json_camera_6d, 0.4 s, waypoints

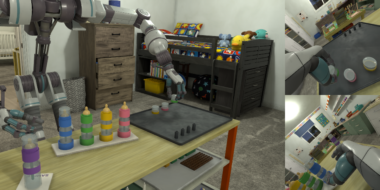R -424 121 1012, 96 25 15, 7 27 -96, 73, tips 21 11 153, 30 105 155, 6 104 154. L 194 10 1569, -4 96 27, -73 -21 65, 33, tips 22 -31 153, 30 -82 154, 6 -85 155. Base. Camera 509, 4 -96 -27
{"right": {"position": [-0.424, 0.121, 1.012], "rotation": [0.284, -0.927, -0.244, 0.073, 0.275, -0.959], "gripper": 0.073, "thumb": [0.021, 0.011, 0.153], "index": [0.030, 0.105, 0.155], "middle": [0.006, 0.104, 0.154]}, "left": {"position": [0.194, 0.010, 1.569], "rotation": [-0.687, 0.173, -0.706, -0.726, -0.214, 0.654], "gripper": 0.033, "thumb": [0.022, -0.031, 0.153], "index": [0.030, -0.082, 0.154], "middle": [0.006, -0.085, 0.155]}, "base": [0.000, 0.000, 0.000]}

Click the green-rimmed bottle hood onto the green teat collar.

{"right": {"position": [-0.424, 0.122, 1.012], "rotation": [0.288, -0.926, -0.246, 0.072, 0.277, -0.958], "gripper": 0.073, "thumb": [0.021, 0.011, 0.153], "index": [0.030, 0.105, 0.155], "middle": [0.006, 0.105, 0.154]}, "left": {"position": [0.155, -0.026, 1.487], "rotation": [-0.758, 0.144, -0.636, -0.651, -0.234, 0.722], "gripper": 0.017, "thumb": [0.024, -0.058, 0.145], "index": [0.030, -0.066, 0.149], "middle": [0.006, -0.074, 0.151]}, "base": [-0.001, 0.000, -0.001]}
